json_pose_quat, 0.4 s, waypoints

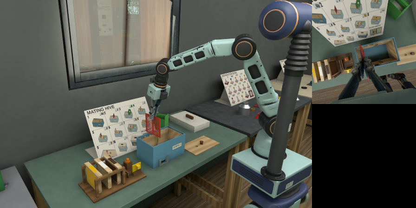R 482 341 272, 27 4 -96, 15 -99 0, 3. Base. Camera -510 954 760, 79 -50 -34, -53 -85 1
{"arm": {"position": [0.482, 0.341, 0.272], "rotation": [0.010, -0.987, -0.077, -0.139], "gripper": 0.003}, "base": [0.000, 0.000, 0.000]}

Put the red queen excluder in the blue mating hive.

{"arm": {"position": [0.503, 0.256, 0.256], "rotation": [0.009, -0.988, -0.077, -0.132], "gripper": 0.000}}
